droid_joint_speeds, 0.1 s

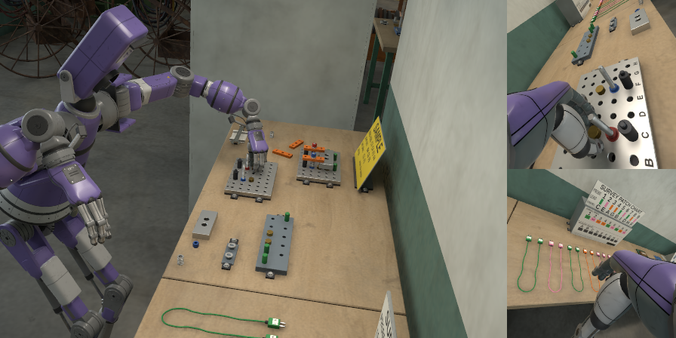R joints 144 93 -76 124 -98 102 -132, 375 -406 318, 0 0 -100, 92 -38 0, 96, tips 15 -12 123, 21 106 124, 4 106 125, -13 107 122. L joints 118 78 -113 68 137 -58 -78, 477 485 39, 0 0 -100, -65 76 0, 30, tips 15 -24 124, 23 -69 126, 6 -69 126, -10 -40 66. Torso joints 427. Base. Camera 939 -1139 954, -24 84 -48, 95 31 7

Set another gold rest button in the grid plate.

[0.00, 0.00, 0.00, 0.00, 0.00, 0.00, 0.00, 0.00, 0.000, 0.000, 0.000, 0.000, 0.000, 0.000, 0.000, 0.000, 0.000, 0.000, 0.000, 0.000, 0.27, 0.08, 0.15, 0.16, -0.32, -0.25, 0.38, 0.68, 0.000, 0.000, 0.000, 0.000, 0.000, 0.000, 0.000, 0.000, 0.000, 0.000, 0.000, 0.000, 0.000, 0.000, 0.000, 0.00]
